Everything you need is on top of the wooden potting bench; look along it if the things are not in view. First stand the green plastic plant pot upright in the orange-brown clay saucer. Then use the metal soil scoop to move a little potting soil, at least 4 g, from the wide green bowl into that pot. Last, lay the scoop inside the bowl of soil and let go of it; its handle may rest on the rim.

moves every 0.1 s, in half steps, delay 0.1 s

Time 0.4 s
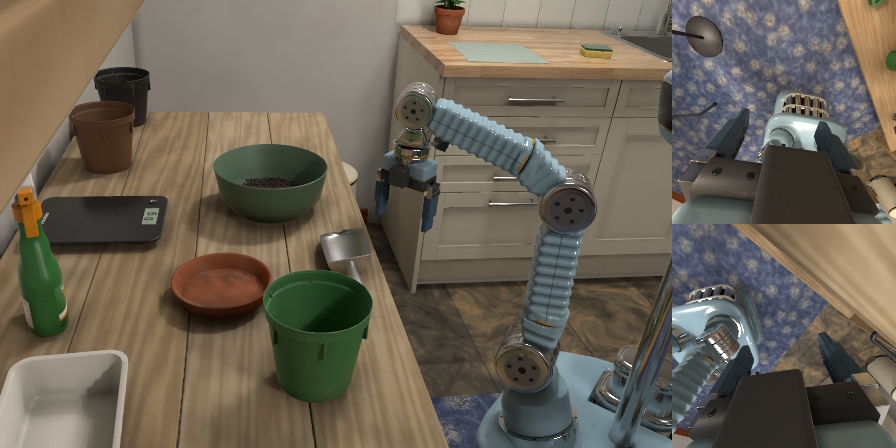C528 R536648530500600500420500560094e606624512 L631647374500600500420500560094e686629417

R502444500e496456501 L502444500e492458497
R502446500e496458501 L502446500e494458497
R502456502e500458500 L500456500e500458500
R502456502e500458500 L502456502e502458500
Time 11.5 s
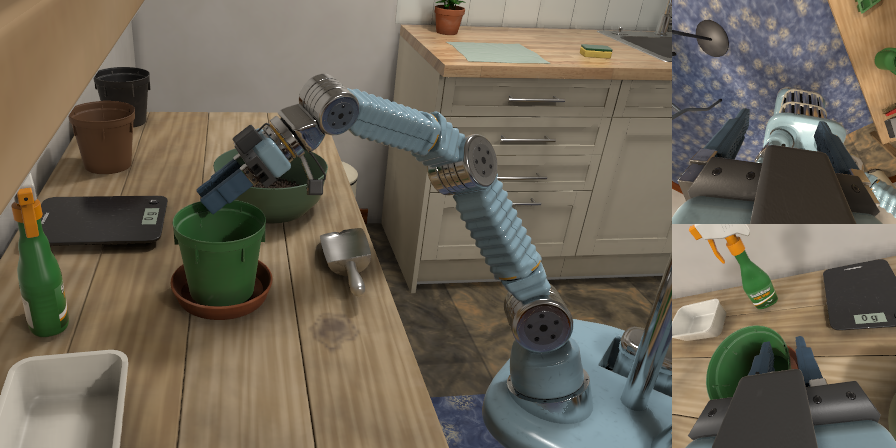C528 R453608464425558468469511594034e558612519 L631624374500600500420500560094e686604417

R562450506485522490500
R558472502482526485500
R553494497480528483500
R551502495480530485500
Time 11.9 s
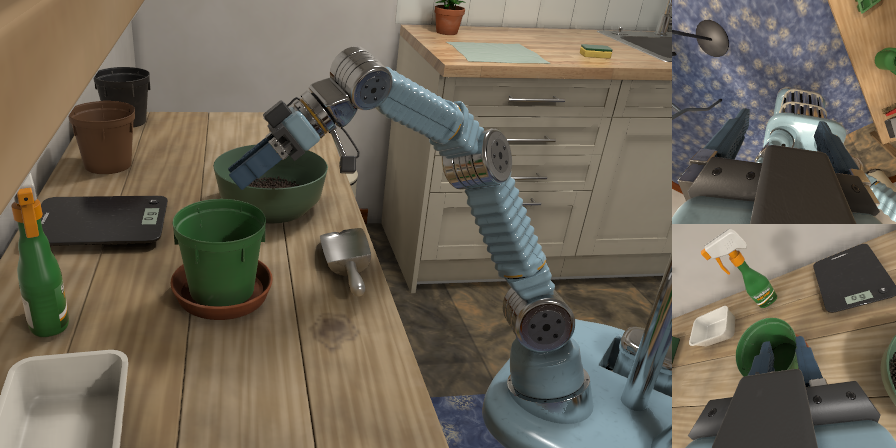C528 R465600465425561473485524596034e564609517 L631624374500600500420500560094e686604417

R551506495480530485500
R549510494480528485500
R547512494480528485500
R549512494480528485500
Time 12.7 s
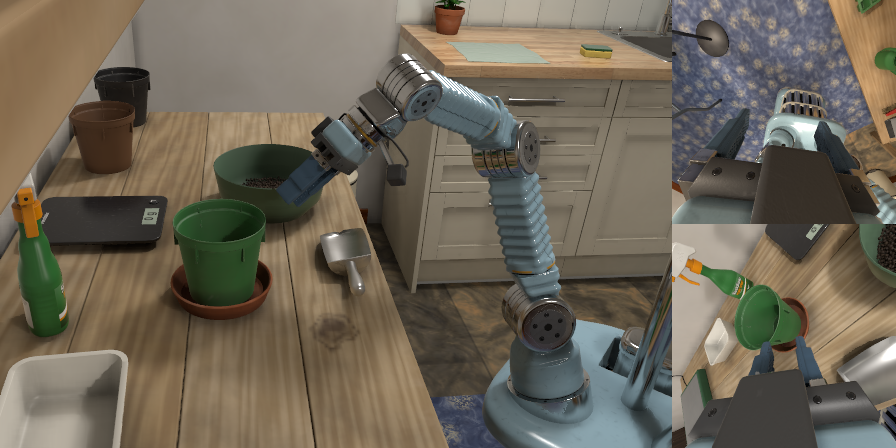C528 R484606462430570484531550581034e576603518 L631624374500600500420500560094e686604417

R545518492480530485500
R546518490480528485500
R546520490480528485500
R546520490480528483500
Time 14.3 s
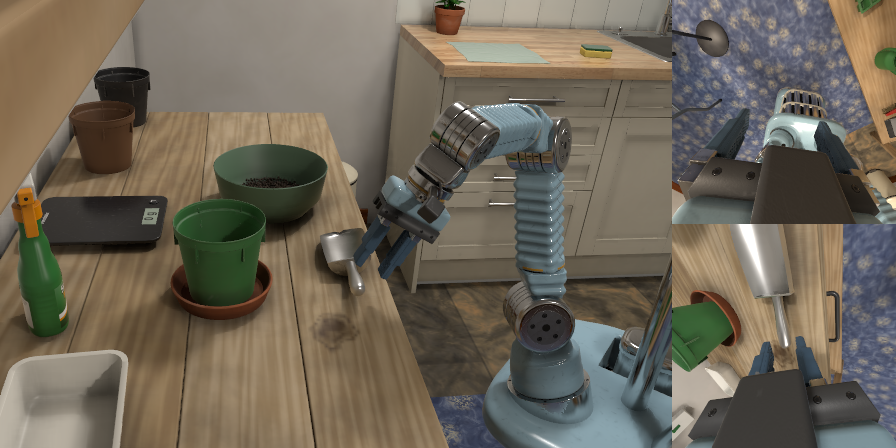C528 R515628452451587490587550507034e590600518 L631624374500600500420500560094e686604417

hold
hold
hold
R500498502
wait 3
R494508501
R488520500
R482532500
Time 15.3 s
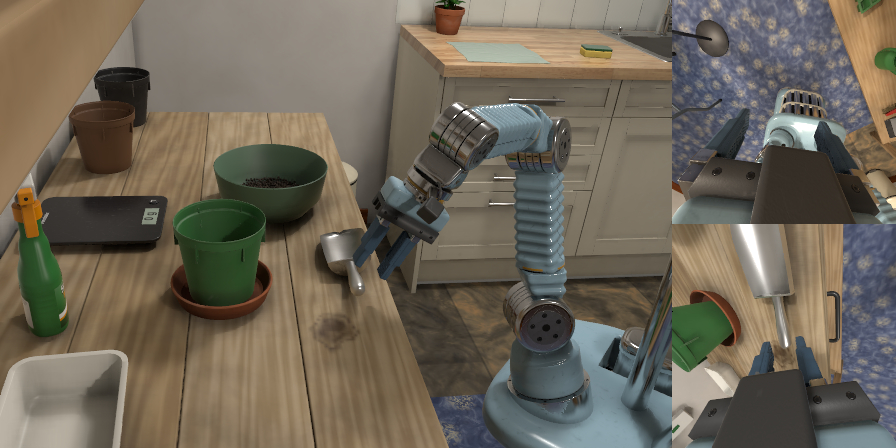C528 R514628452451587489586550507034e590600518 L631624374500600500420500560094e686604417

R480534499500498502495
R482528500
R488518500500500500500
R492512501
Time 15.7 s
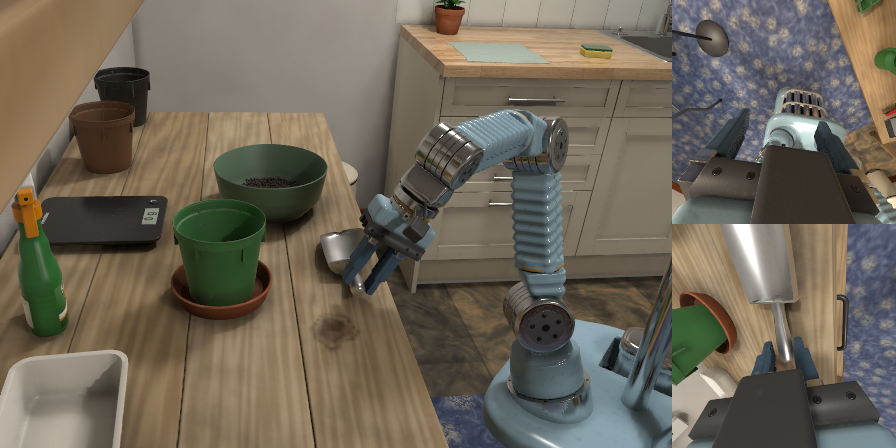C528 R510635451451586489586550508029e588600518 L631624374500600500420500560094e686604417

R494508501
hold
hold
R502498500500500500471
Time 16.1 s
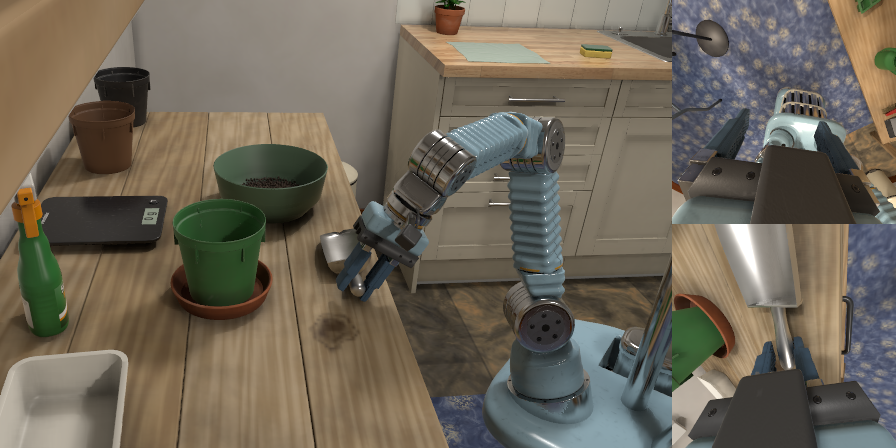C528 R508638451451587489586550508029e587601518 L631624374500600500420500560094e686604417

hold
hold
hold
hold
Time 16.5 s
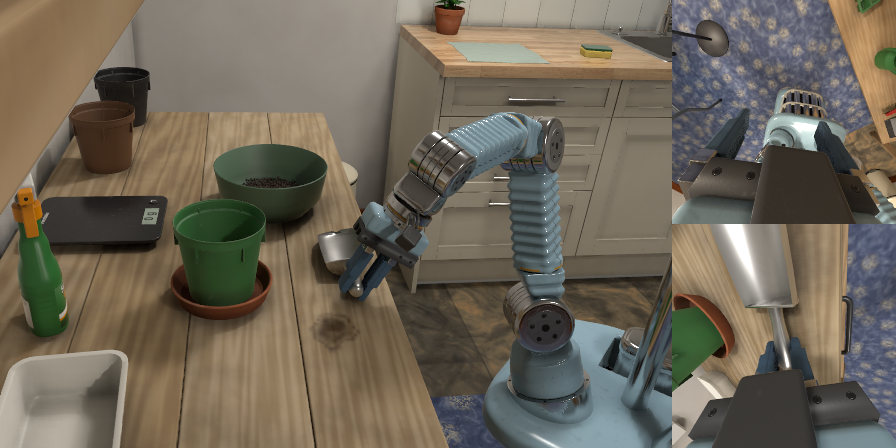C528 R508638451451587490586550508021e587601518 L631624374500600500420500560094e686604417

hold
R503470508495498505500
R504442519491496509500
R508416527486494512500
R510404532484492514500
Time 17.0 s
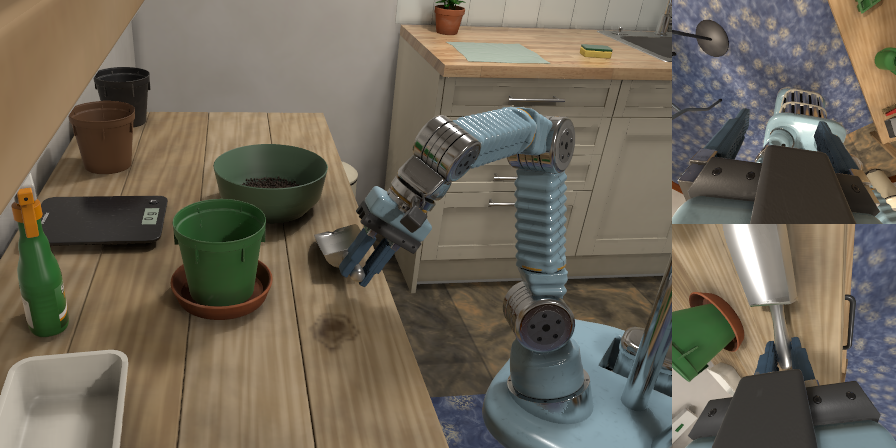C528 R508631454448584485584554507023e591600519 L631624374500600500420500560094e686604417

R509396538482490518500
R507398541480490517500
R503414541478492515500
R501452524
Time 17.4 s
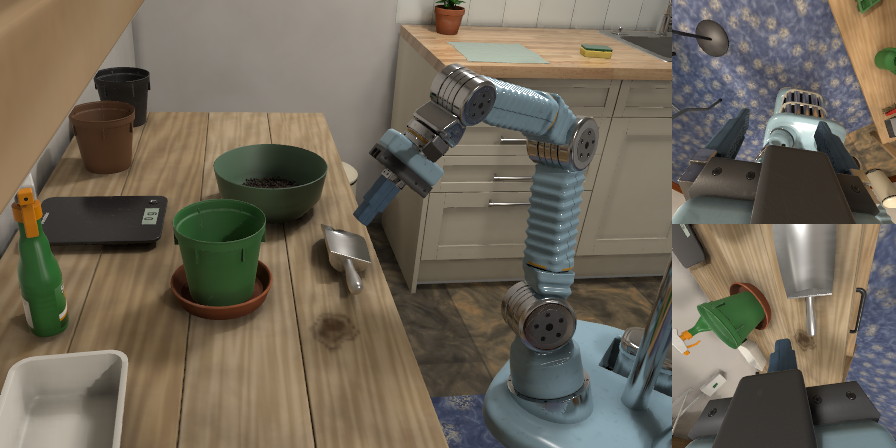C528 R510610461440574470577564504000e602600523 L631624374500600500420500560094e686604417

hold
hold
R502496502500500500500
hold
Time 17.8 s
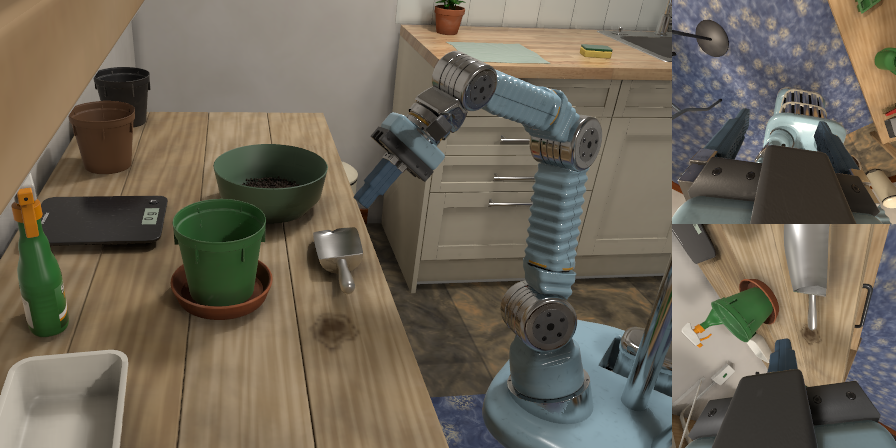C528 R510607463439572466575566503000e604600524 L631624374500600500420500560094e686604417

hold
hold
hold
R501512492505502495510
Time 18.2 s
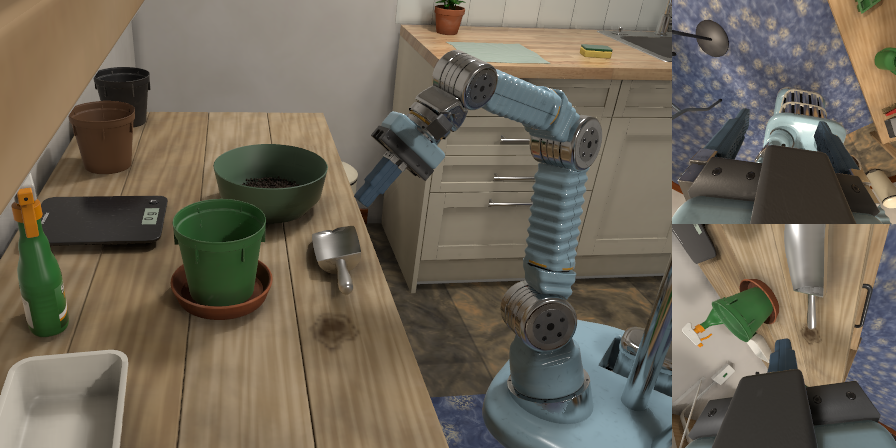C528 R510606463439572466575566503000e604600524 L631624374500600500420500560094e686604417

R500530484510504489523
R499546476516506484500
R502554472519508480520
R502558470519510478500
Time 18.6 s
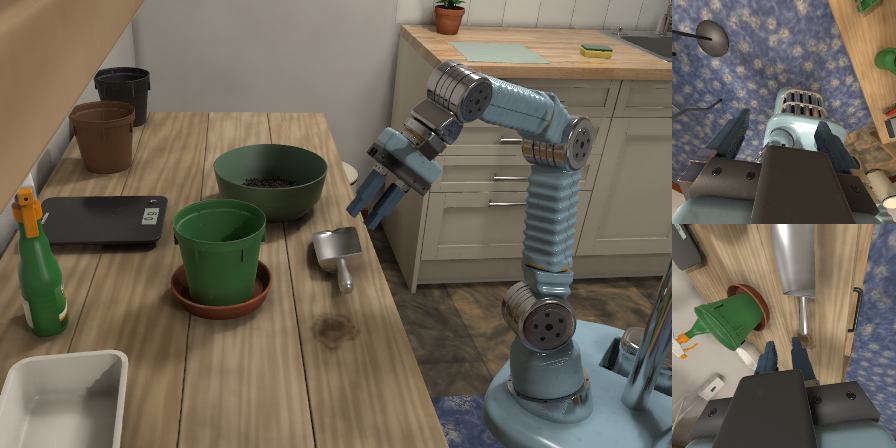C528 R510614459445579474581558505030e600600522 L631624374500600500420500560094e686604417

R502558472519508480500
R501550478517506482500
R502538484514506486500
R503520490
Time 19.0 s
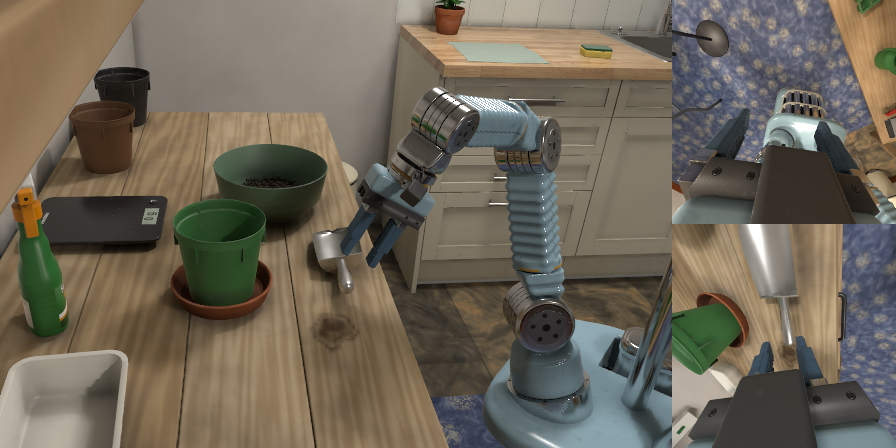C528 R510626454455589488589546507035e586601519 L631624374500600500420500560094e686604417

R503504496
hold
hold
hold
R496510501
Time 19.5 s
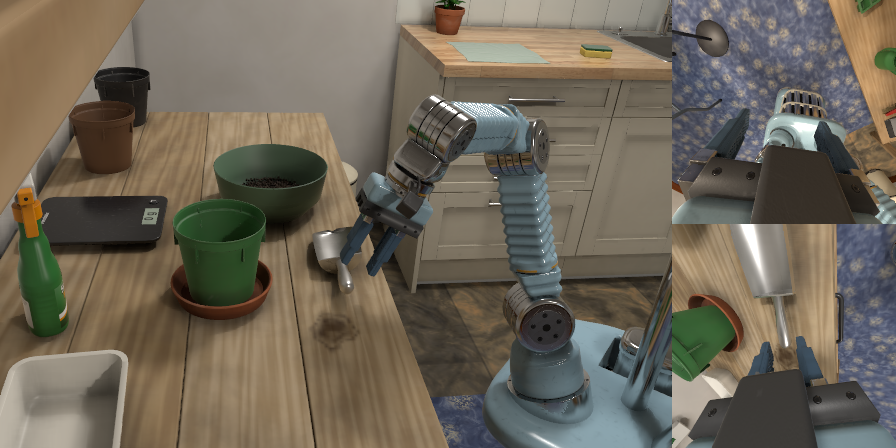C528 R510627453457590490590544507035e581602518 L631624374500600500420500560094e686604417

R490524501
R484534500
R482534500500502500494
R484528500
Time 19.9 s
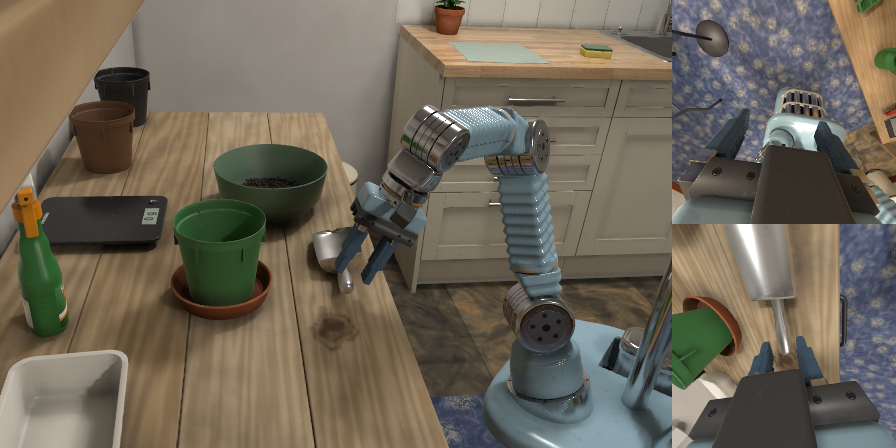C528 R508632453457590491590544507035e581602518 L631624374500600500420500560094e686604417

R488520500
R492514501
R494510499
hold
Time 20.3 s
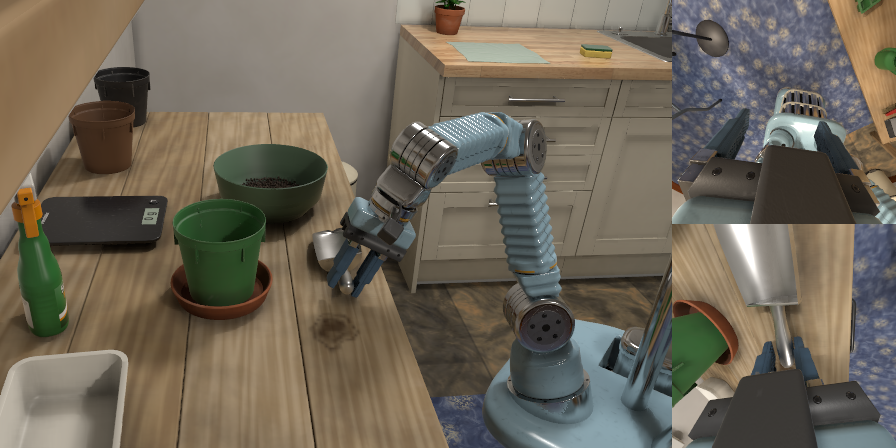C528 R505638452457590491590544506029e579603518 L631624374500600500420500560094e686604417

hold
hold
R502496502500498500471
hold
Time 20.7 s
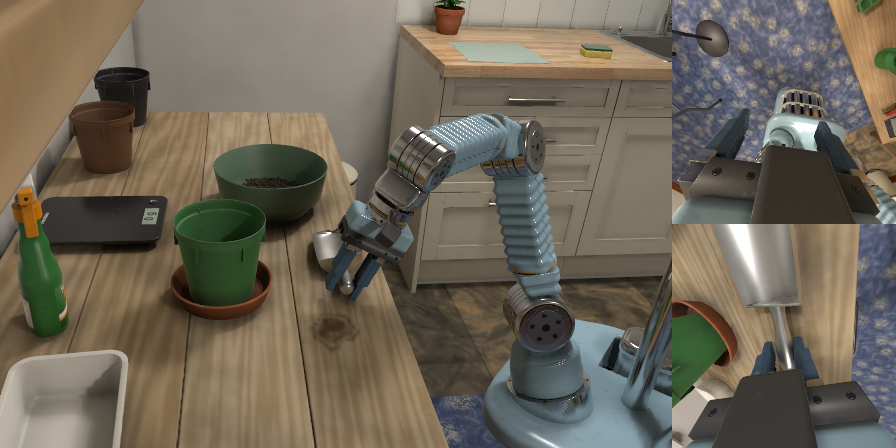C528 R504638452457590491590544507029e579603518 L631624374500600500420500560094e686604417

hold
hold
hold
hold
R507472507496500503500
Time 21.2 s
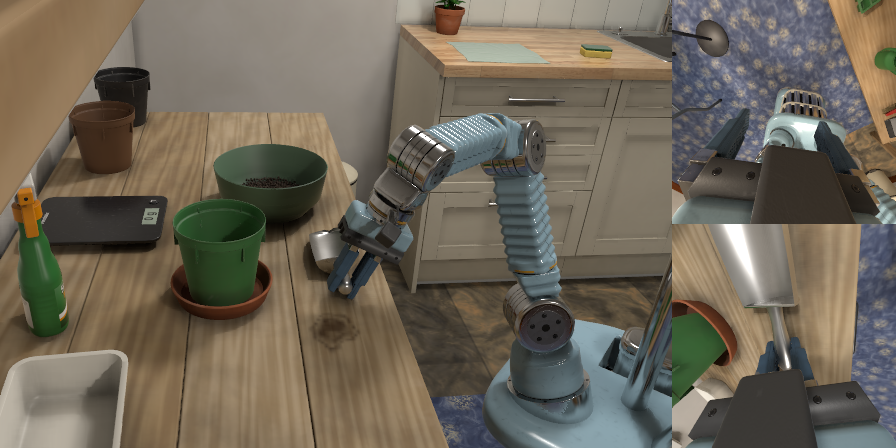C528 R504638452457590491590544507021e579603518 L631624374500600500420500560094e686604417

R514444516493498509500
R521416523488494515500
R523402527485492518500
R520394531481494520500
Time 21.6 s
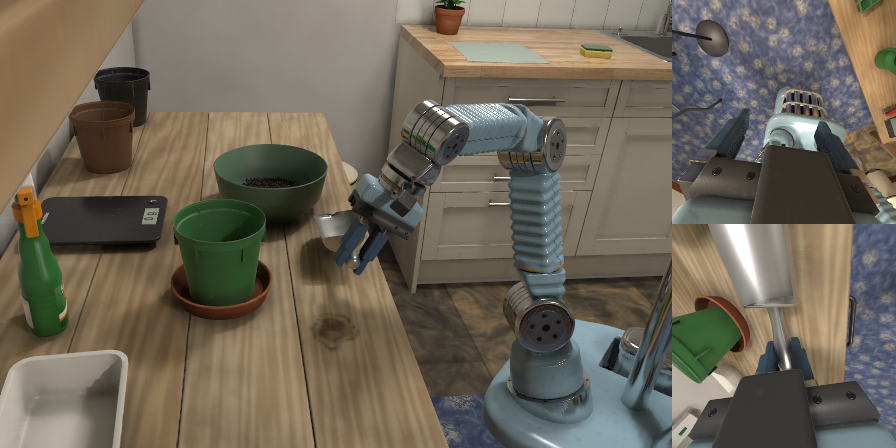C528 R507626455451586483586551506021e588601519 L631624374500600500420500560094e686604417

R515396536479494519500
R507400541475492519500
R500406546473490519500
R489420551471490518500
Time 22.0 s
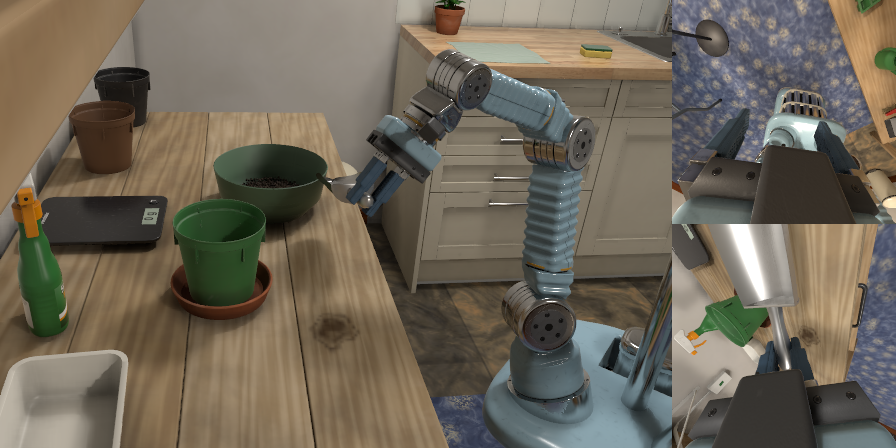C528 R509605463441574467578563501021e600600522 L631624374500600500420500560094e686604417

R480432556471488518500
R474442557469488518500
R474448557470490516500
R475454555468490516500
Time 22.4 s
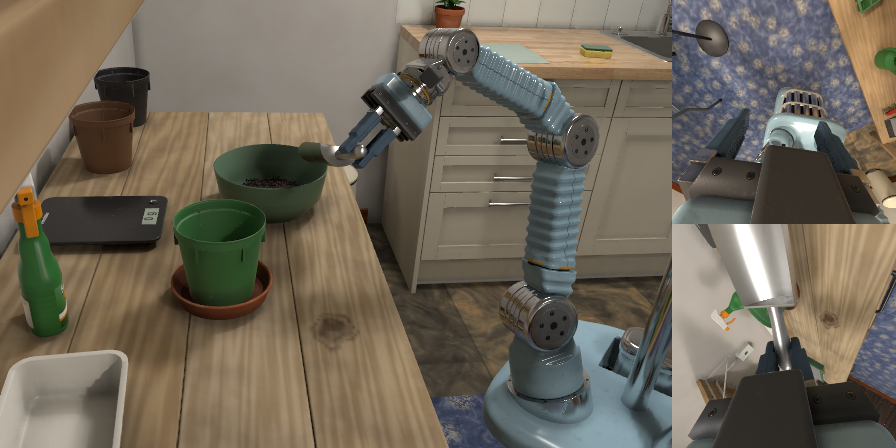C528 R505592474437556447570571493021e604601529 L631624374500600500420500560094e686604417

R473458555468490516500
R472464557468490514500
R473470555468490512500
R475482553466492512500
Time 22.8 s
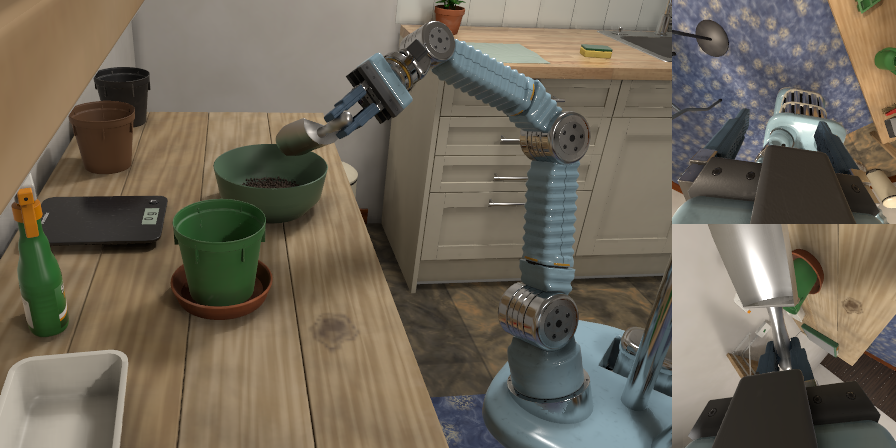C528 R499585486437536431563575481021e604604537 L631624374500600500420500560094e686604417

R475492549466492510500
R480500542473494508500
R486504532479496505500
R493502519488498502500
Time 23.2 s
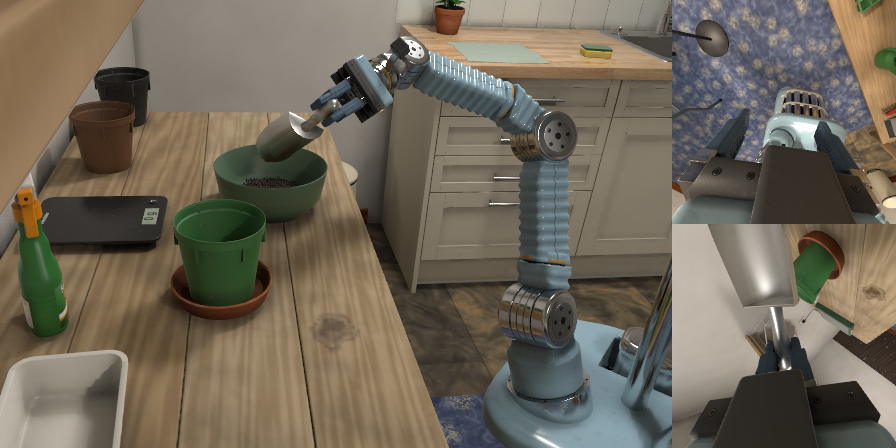C528 R493584495440515422560573468021e602607546 L631624374500600500420500560094e686604417

hold
hold
hold
R504496501500500502500
hold
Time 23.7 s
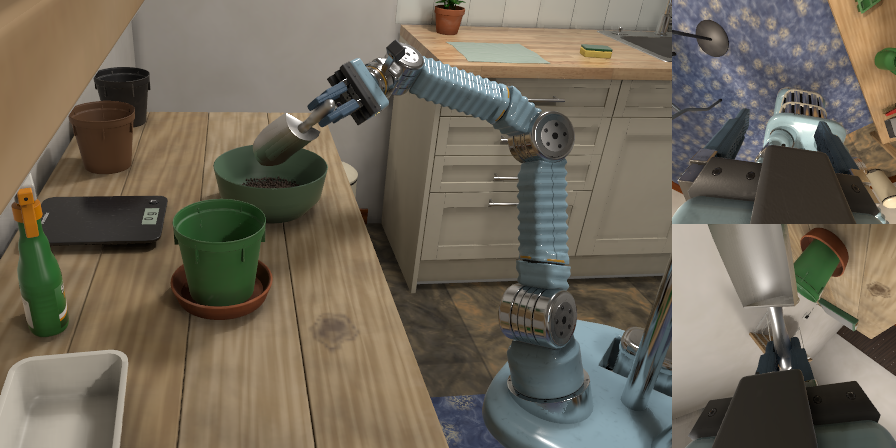C528 R493584497440512421560572466021e601608548 L631624374500600500420500560094e686604417

hold
R503512510494498501500
R501532520486494502500
R502548529479492503500
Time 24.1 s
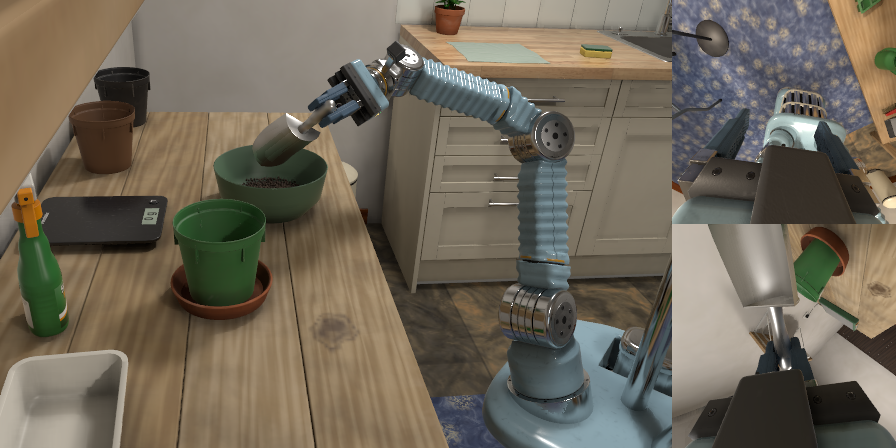C528 R493586497440511420560572465021e602609550 L631624374500600500420500560094e686604417

R506556527481492506500
R515560522487492508500
R521558521492492511500
R522548531502492516500
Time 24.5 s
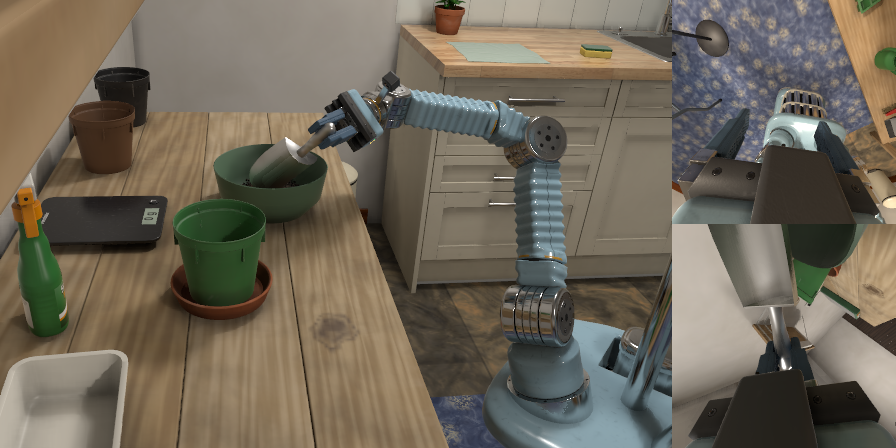C528 R494597502445497417559569459021e603617561 L631624374500600500420500560094e686604417

R521538543512490520500
R512530544522490515500
R505528539531490508500
R499524526536492499500
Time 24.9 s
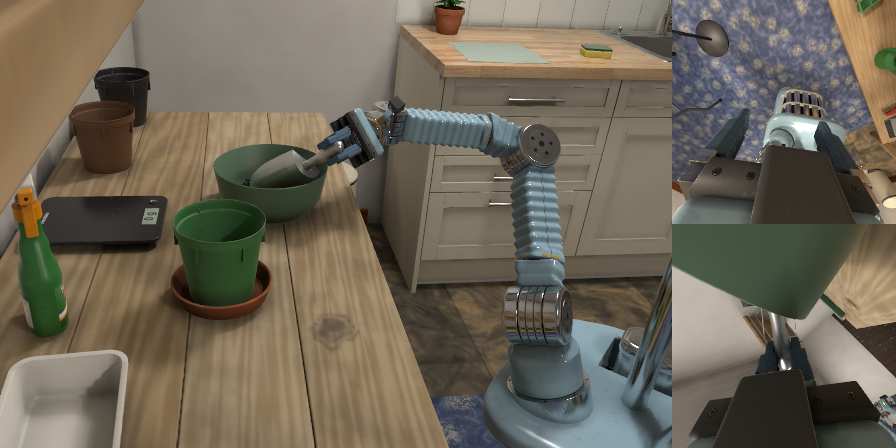C528 R497607510451496413552579467021e604624569 L631624374500600500420500560094e686604417

R498518518537494493500
R499510506538494487500
R502504498537496483500
R505500493537496481500
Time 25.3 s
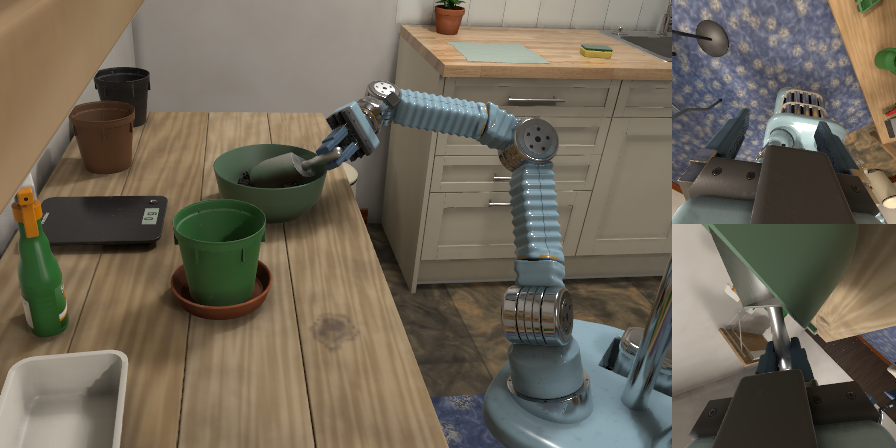C528 R497611514457521412557582492021e600617562 L631624374500600500420500560094e686604417

R505498493539494483500
R505494493538492489500
R507486491537490497500
R511478489533488506500
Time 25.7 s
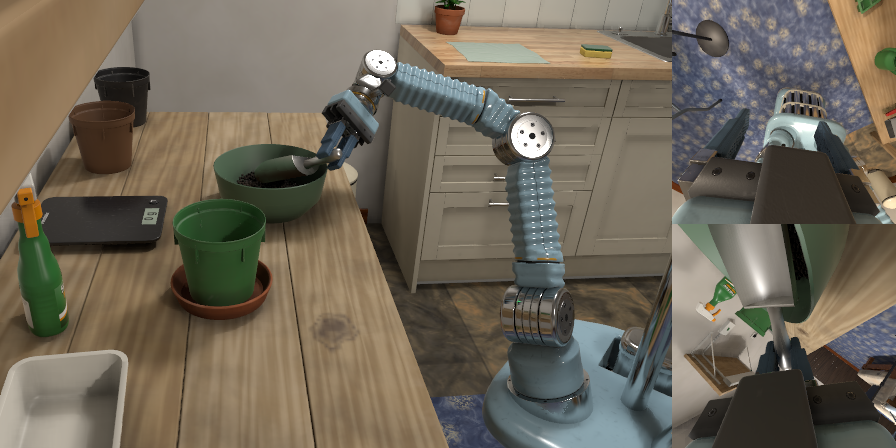C528 R498612512465549420566573515021e593610550 L631624374500600500420500560094e686604417

R514470488530484514500
R517466480526480520500
R518466468519476523500
R516476454513472522500
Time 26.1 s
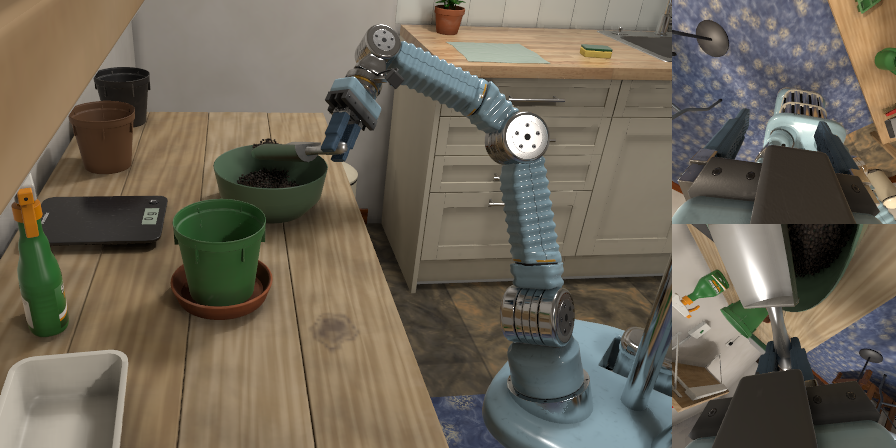C528 R500607509469563429558572539021e588608544 L631624374500600500420500560094e686604417

R514486439510468517500
R511494431506468515500
R511496429504470515500
R511498431504470513500
